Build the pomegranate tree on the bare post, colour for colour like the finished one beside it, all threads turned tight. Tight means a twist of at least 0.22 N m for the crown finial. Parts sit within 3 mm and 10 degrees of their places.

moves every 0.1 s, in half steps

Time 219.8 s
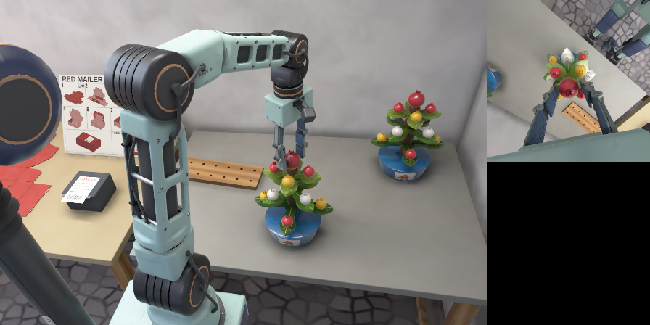C540 R510654435500600500430500429054e459560367

R500500500500390500500
R500500500500390500500
R500500500499392498500
R500500500499390498500
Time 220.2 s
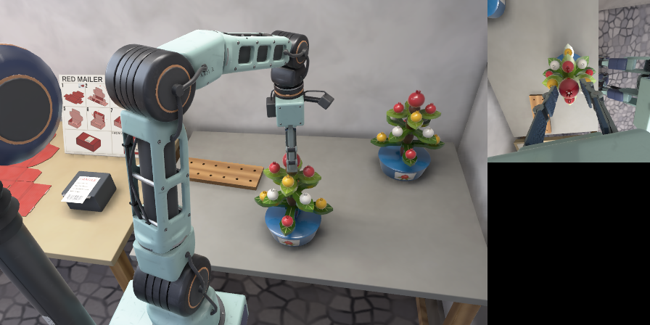C540 R510654435500600500505500400054e459560366

R499500498499392498500
R502500499497392500500
R500500500497390500500
R500500500500392500500
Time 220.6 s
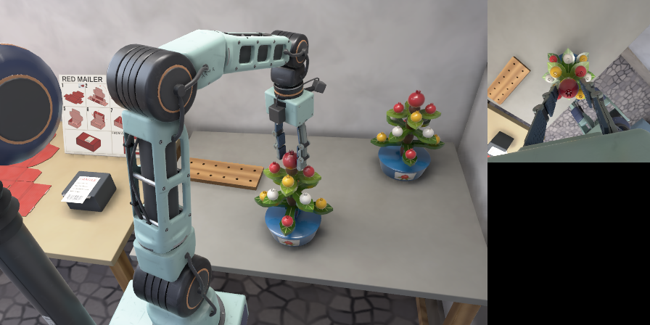C540 R510654435500600500576500435054e460560366

R502500499500390500500
R502500499499392498500
R501500502499390498500
R500498500499392498500
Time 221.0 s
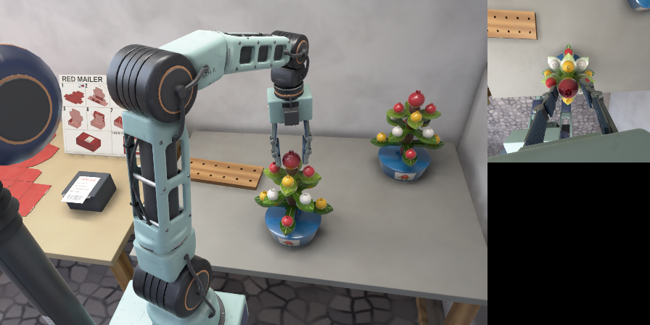C540 R510654435500600500599500511054e460560365

R500500500497390500500
R500500500497390500500
R501500502500392500500
R500500500500390500500
